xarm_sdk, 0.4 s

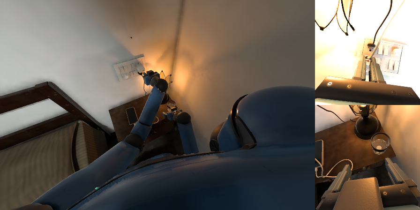R 421 -253 739, 64 -3 -77, -6 -100 0, 94. L 659 -161 937, 93 10 -36, -11 99 0, 14. Base. Camera 95 -25 1426, 51 -20 -84, -36 -93 0
right.set_servo_cartesian([421.2, -253.3, 738.7, -179.7, -40.0, -3.4])
right.set_gripper_position(847)
left.set_servo_cartesian([658.6, -160.9, 936.9, -179.5, 68.8, -173.4])
left.set_gripper_position(124)
base.move(0.0, 0.0, 0.0)

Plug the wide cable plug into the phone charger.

right.set_servo_cartesian([421.3, -253.3, 738.6, -179.7, -40.0, -3.4])
left.set_servo_cartesian([661.4, -160.0, 941.7, -179.3, 71.1, -172.3])
left.set_gripper_position(2)
base.move(-0.1, 0.0, 0.0)
